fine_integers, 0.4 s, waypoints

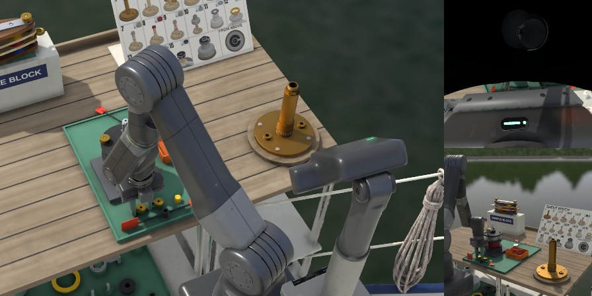R 450 98 24, 0 0 -100, 0 -100 0, 33. Base. Camera -601 515 1580, 56 -34 -76, -46 -89 6
45019,9804,2416,31409,-62,-7,3348,0,0,0

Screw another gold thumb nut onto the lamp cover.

45016,9828,2442,31414,-62,112,48,-1,-4,-2
